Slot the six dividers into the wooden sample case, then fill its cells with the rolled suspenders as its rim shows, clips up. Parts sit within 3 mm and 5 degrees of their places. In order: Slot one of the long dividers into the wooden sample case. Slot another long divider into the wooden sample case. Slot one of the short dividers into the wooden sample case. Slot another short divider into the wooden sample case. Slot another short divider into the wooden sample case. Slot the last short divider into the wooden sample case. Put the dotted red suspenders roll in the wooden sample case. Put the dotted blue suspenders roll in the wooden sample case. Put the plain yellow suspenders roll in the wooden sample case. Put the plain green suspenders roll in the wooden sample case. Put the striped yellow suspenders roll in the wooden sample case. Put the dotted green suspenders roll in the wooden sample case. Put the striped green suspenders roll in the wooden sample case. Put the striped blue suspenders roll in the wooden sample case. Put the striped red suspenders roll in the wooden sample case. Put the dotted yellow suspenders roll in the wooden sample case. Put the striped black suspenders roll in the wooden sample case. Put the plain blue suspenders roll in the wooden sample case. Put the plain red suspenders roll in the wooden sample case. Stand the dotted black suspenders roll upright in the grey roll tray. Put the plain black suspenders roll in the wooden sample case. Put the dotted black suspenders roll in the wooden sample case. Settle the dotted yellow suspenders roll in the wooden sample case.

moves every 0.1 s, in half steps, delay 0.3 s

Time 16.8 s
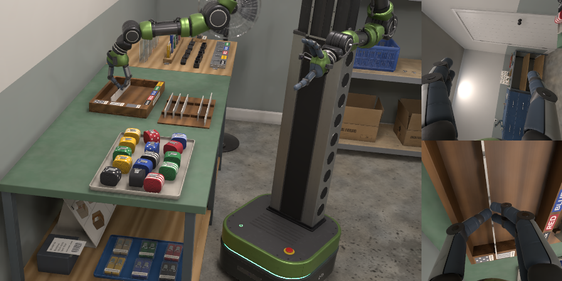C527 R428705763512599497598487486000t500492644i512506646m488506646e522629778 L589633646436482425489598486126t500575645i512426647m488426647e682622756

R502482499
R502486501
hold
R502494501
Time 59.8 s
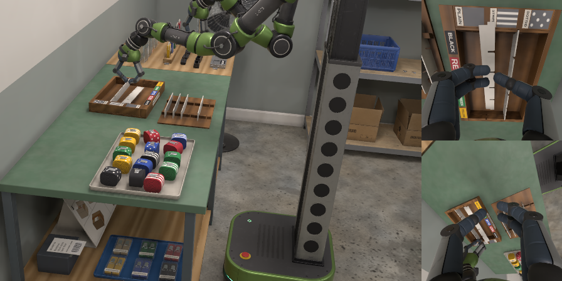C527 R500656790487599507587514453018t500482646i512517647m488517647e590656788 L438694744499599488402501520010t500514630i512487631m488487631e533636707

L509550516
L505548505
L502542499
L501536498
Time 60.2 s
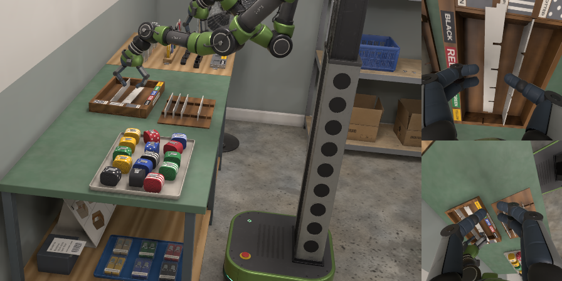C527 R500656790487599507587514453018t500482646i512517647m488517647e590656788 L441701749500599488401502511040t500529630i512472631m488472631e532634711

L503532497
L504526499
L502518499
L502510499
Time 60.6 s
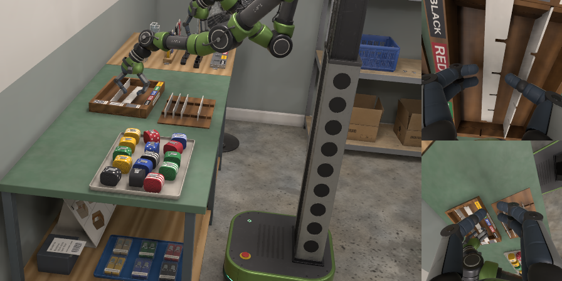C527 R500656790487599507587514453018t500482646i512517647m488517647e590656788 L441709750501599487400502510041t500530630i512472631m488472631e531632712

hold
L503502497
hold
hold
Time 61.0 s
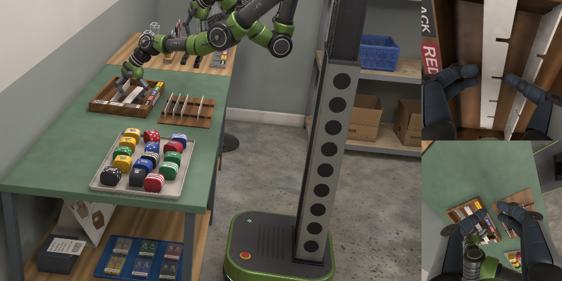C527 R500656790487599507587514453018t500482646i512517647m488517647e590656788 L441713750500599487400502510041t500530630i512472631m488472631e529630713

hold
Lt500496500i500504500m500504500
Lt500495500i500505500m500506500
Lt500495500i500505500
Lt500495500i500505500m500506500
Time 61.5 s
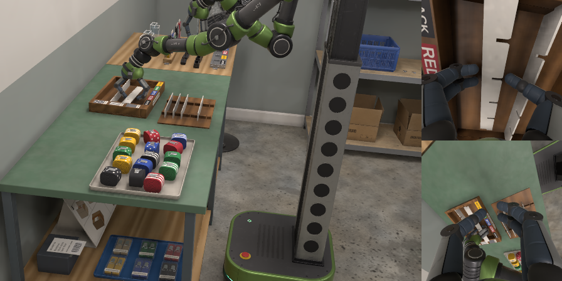C527 R500656790487599507587514453018t500482646i512517647m488517647e590656788 L441714750500599487400502510041t500530630i512472631m488472631e529630713

Lt500495500i500505500m500506500
Lt500500499i500505500m500501500
Lt500497498i500502499m500502498
Lt500492496i500504498m500505497
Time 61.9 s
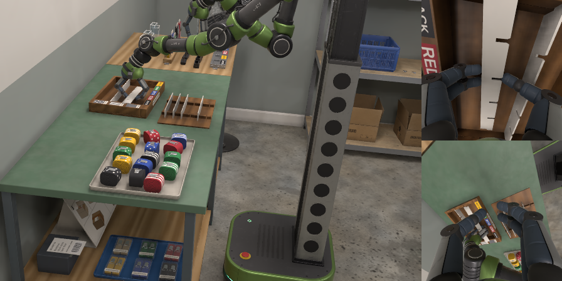C527 R500656790487599507587514453018t500482646i512517647m488517647e590656788 L441714750500599487400502510029t500524630i512477631m488478631e529630713

Lt500488494i500506496m500508496
Lt500490495m500507497
Lt500491496i500508497m500508497
hold
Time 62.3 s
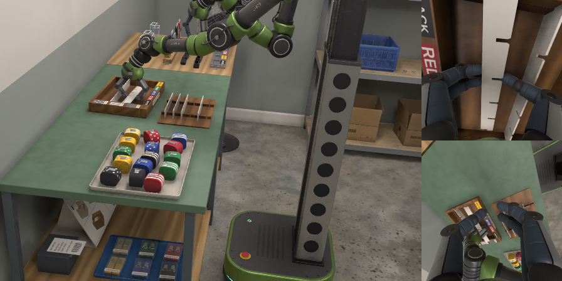C527 R500656790487599507587514453018t500482646i512517647m488517647e590656788 L441714750500599487400502510027t500523629i512479631m488479631e529630713

hold
L502492499t500494498i500505498m500506498
L502488499t500496499i500504499m500505499
L502480499t500501505i500502503m500502503
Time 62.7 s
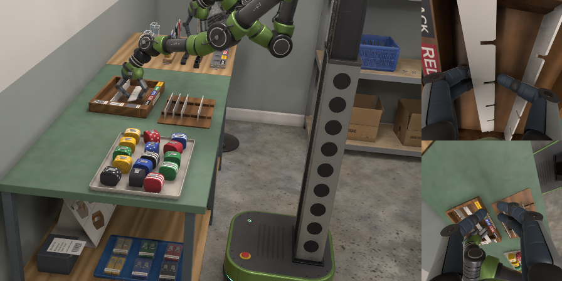C527 R500656790487599507587514453018t500482646i512517647m488517647e590656788 L441714750500599487400502510014t500515626i512484628m488484628e529630713

L504476499t500501505m500501503
L502466499t500500504i500502503m500502503
L503458497t500497501i500504501m500504501
L501450498t500495500i500505500m500505500
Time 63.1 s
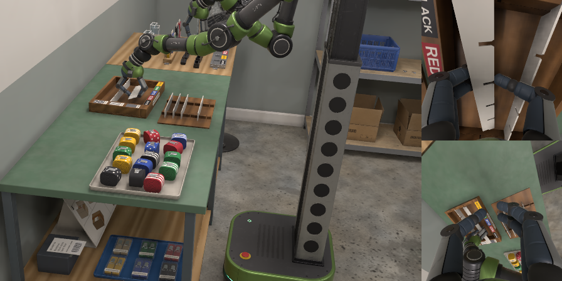C527 R500656790487599507587514453018t500482646i512517647m488517647e590656788 L441712750500599487400502510008t500513627i512488629m488488629e530631713

L503462497t500495500i500505500m500506500
Lt500495500i500505499
Lt500498499i500502499m500502499
Lt500494496i500505497m500505496
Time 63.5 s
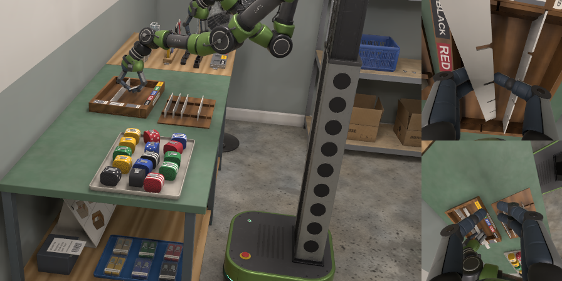C527 R500656790487599507587514453018t500482646i512517647m488517647e590656788 L441705750500599487400502510000t500509629i512492631m488492631e532633712

Lt500491494i500507496m500508495
R502506499e498506501 L502504499e496504501
R502520499e498522501 L502520499e496520501
R504538499e498540501 L502538499e498536501
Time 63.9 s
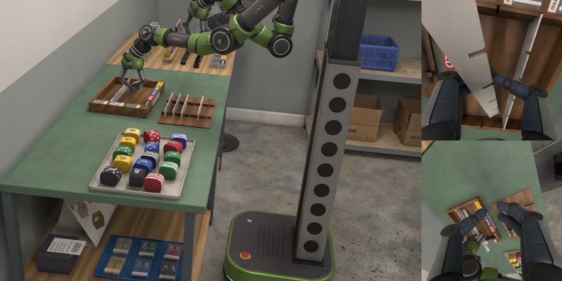C527 R500656790487599507587514453018t500482646i512517647m488517647e590656788 L441703750500599487400502510000t500505628i512496629m488496630e532633711

R501548498e498550499 L501548498t500495497m500505498e498548501
R501548498e496550499 L501546498e498548501
R501534498e496538499 L501534498e498536501
Li500504498
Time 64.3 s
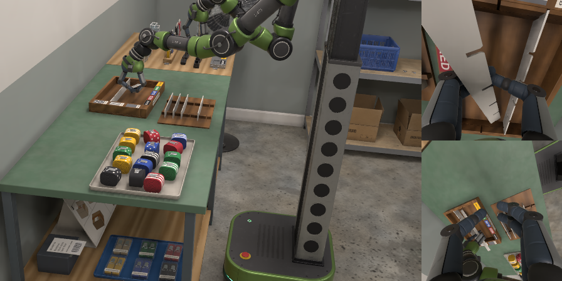C527 R500660790487599507587514453018t500482646i512517647m488517647e590659788 L441708750500599487400502510000t500503627i512497629m488498629e532636711

hold
Lm500504497
Lm500504498
R502500499
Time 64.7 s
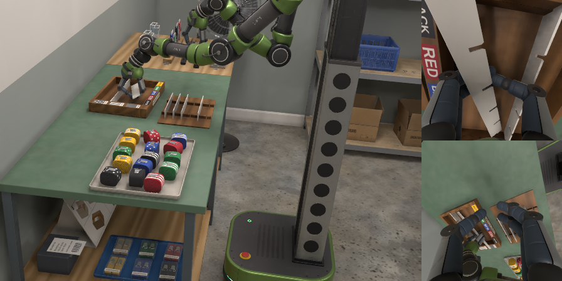C527 R500665790487599507587514453018t500482646i512517647m488517647e590666788 L441713750500599487400502510000t500504627i512497629m488498630e532643711

Lt500495497
L502498499
L503498503
L503498510498498501500
L502498516496496501500
L502498522496494501500
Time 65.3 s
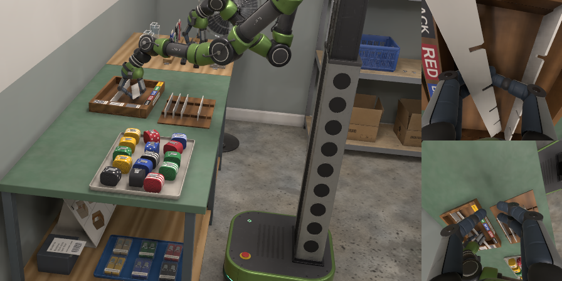C527 R500666790487599507587514453018t500482646i512517647m488517647e590666788 L441713750500599487400502510000t500504627i512497629m488498630e532643711

R502500499 L503498524494494502500
L503496526495494504500
L503496526495494504500
L505498526496494501500
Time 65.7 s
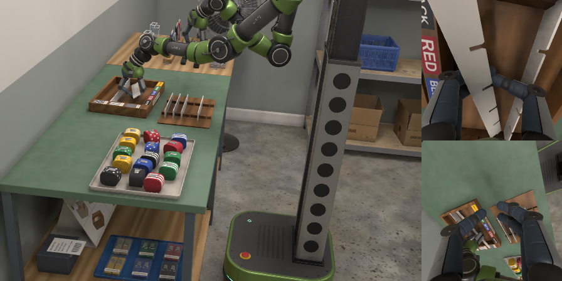C527 R500665790487599507587514453018t500482646i512517647m488517647e590666788 L441713752500599486400501508000t500504627i512497629m488498630e531641714

L502496522496494501500
L503498518496496501500
hold
L503498503
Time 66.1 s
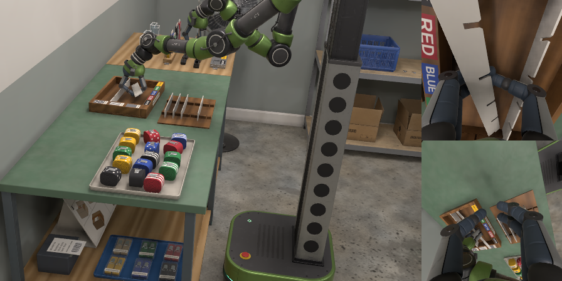C527 R500666790487599507587514453018t500482646i512517647m488517647e590666788 L441713757500598483400500504000t500504627i512497629m488498630e529637718

hold
hold
hold
L503498497500494500500
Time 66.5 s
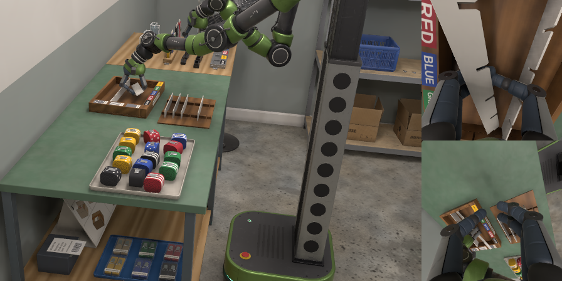C527 R500666790487599507587514453018t500482646i512517647m488517647e590666788 L441713759499598481400500502000t500504627i512497629m488498630e527634721

L503498497500490500500
L503498497500484500500
L505498495500480500500
L505496495498476501500
L505496495498476501500
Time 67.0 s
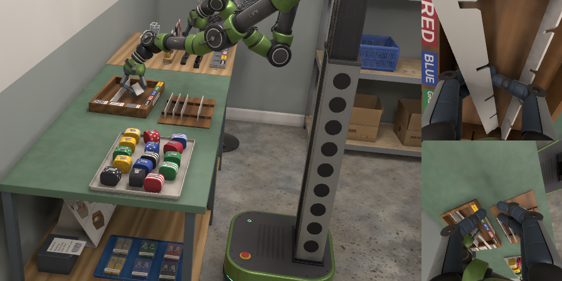C527 R500666790487599507587514453018t500482646i512517647m488517647e590666788 L442713759500598481400500500000t500504627i512497629m488498630e527633721

L505496496498482501500
L505496496500486500500
L505494496502492499500
L505492495506496500500
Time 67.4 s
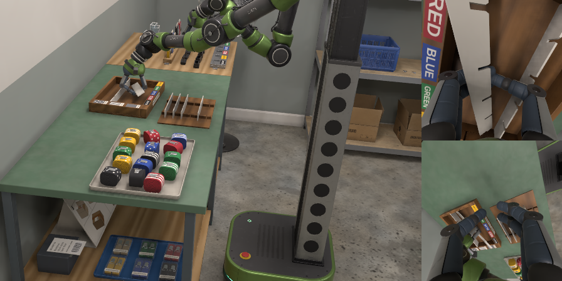C527 R500666790487599507587514453018t500482646i512517647m488517647e590666788 L442713758502598480401500487000t500504627i512497629m488498630e524629724

L506490492509500502500
L506488492511500503500
L506486492509500504500
L506488492509500502500
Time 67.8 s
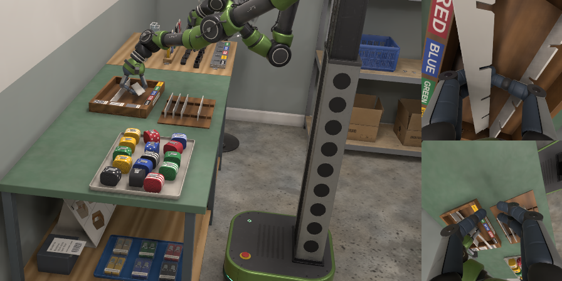C527 R500666790487599507587514453018t500482646i512517647m488517647e590666788 L442713758504598481402500481000t500504627i512497629m488498630e524628724

L505490495506500500500
L503494495506500500500
L503496497
hold
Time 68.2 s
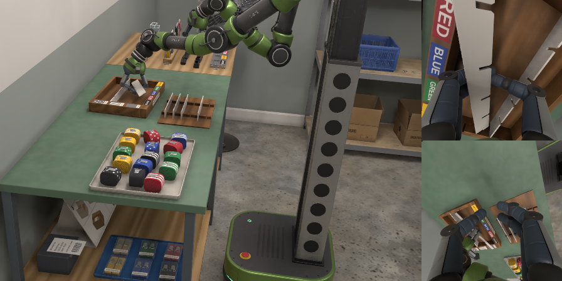C527 R500666790487599507587514453018t500482646i512517647m488517647e590666788 L443711758502599487402500481000t500504627i512497629m488498630e528636720

hold
hold
L502492499502500501500
L501486498504500501500
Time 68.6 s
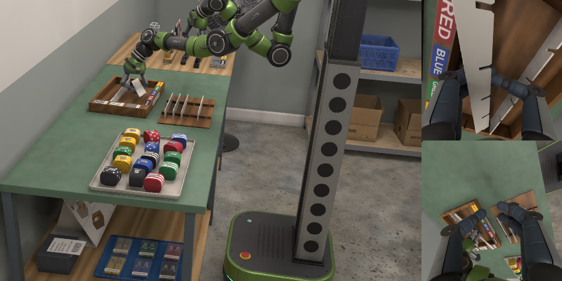C527 R500666790487599507587514453018t500482646i512517647m488517647e590666788 L443710757502599490402500481000t500504627i512497629m488498630e529638718

L503476495507500502500
L502468493509498502500
L503462489511496503500
L501460483513492502500
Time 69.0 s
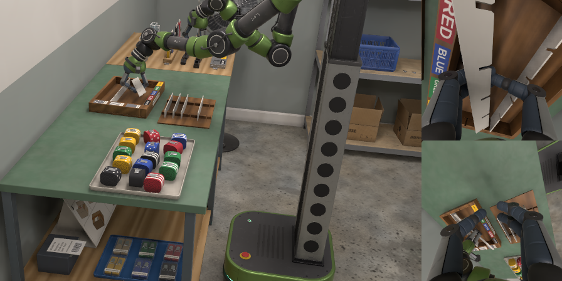C527 R500666790487599507587514453018t500482646i512517647m488517647e590666788 L443709757502600491402500481000t500504627i512497629m488498630e530638718

L501462475511488501500
L501466466506484500500
L501474460502480501500
L499484454501476502500
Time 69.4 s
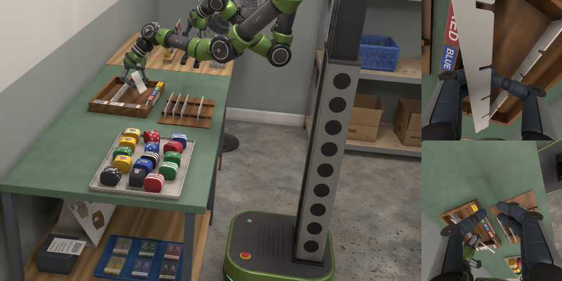C527 R500666790487599507587514453018t500482646i512517647m488517647e590666788 L443703756500600498402500478000t500504627i512497629m488498630e533642714

L499492446500472500500
L499496440500470500500
L500498435500468500500
L499500432500466500500
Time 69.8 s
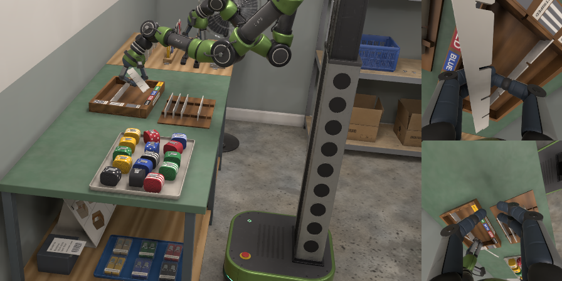C527 R500666790487599507587514453018t500482646i512517647m488517647e590666788 L443699749500600500406500466000t500504627i512497629m488498630e534645711

L498498428500462500500
L497498426500462500500
L497498424500460500500
L498498421500460500500
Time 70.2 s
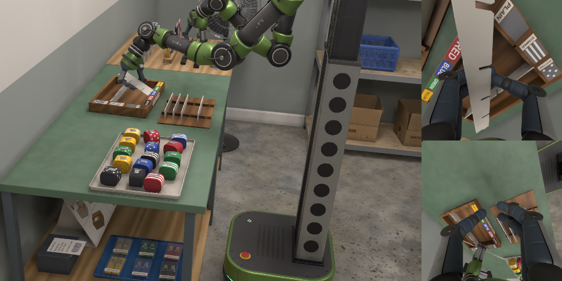C527 R500666790487599507587514453018t500482646i512517647m488517647e590666788 L442699738500600500414500449000t500504627i512497629m488498630e534646707

L498500421500460500500
L499498423499460498500
L499498425498462499500
L499498425498462501500
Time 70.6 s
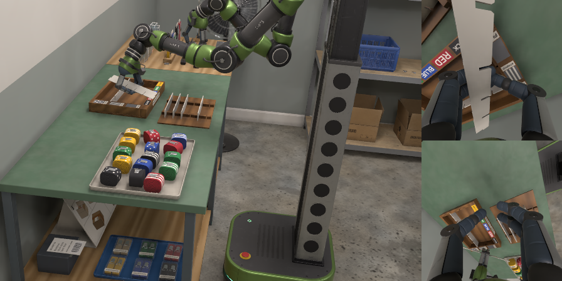C527 R500666790487599507587514453018t500482646i512517647m488517647e590666788 L441699725500600501428500430000t500504627i512497629m488498630e534647703

L499500430500464500500
L499498432500464500500
L498498436500466500500
L499498440498470501500
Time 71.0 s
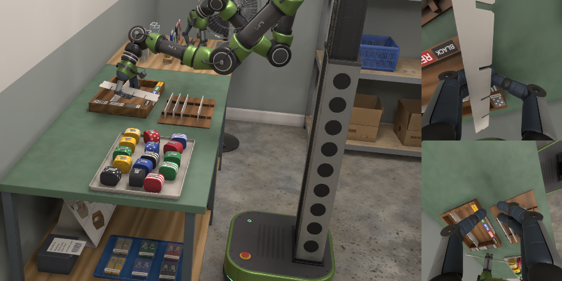C527 R500666790487599507587514453018t500482646i512517647m488517647e590666788 L441699713500600500446500416000t500504627i512497629m488498630e532648699

L499502446498472501500
L501506452500476500500
L501516460500478500500
L501526466500484500500
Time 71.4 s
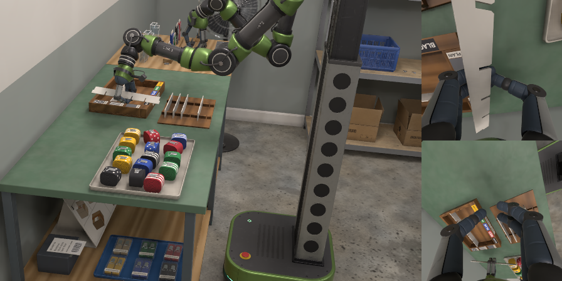C527 R500666790487599507587514453018t500482646i512517647m488517647e590666788 L440699702500600500463500407000t500504627i512497629m488498630e531647695

L500536477500488500500
L501544483500492500500
L502550491
L503552497
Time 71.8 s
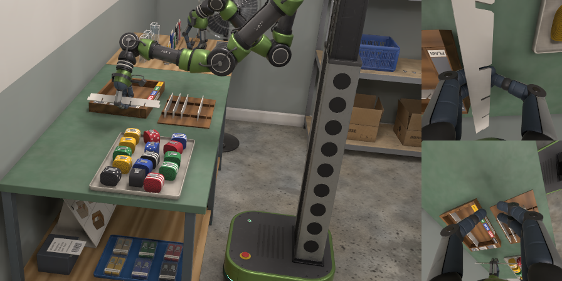C527 R500666790487599507587514453018t500482646i512517647m488517647e590666788 L440703695500600500475500403000t500504627i512497629m488498630e529647693

L502548499
L502544501
L502534501
L502524501
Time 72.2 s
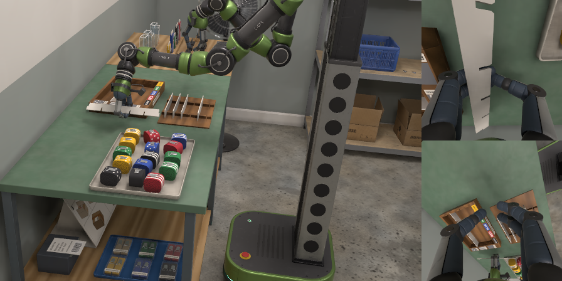C527 R500666790487599507587514453018t500482646i512517647m488517647e590666788 L440711694500600500477500403000t500504627i512497629m488498630e528646692

L502512499
hold
hold
hold
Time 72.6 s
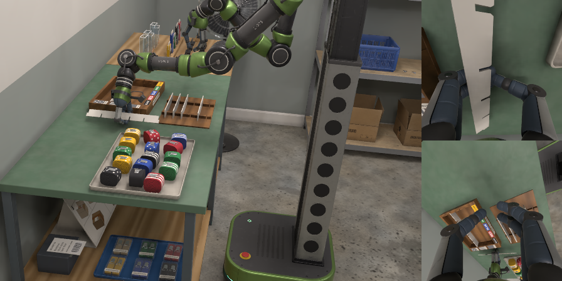C527 R500666790487599507587514453018t500482646i512517647m488517647e590666788 L440717694500600500477500403000t500504627i512497629m488498630e527645693

Lt500498498i500501499m500501498
Lt500510502i500489502m500489501
Lt500521502i500482501m500477501
Lt500525502i500479501m500474501
Lt500519500i500482500
Lt500511500i500487500m500490500
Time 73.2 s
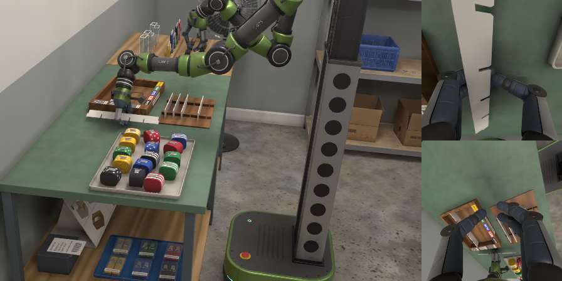C527 R500666790487599507587514453018t500482646i512517647m488517647e590666788 L440718694500600500477500403000t500505628i512495629m488495629e527645693

hold
hold
hold
hold
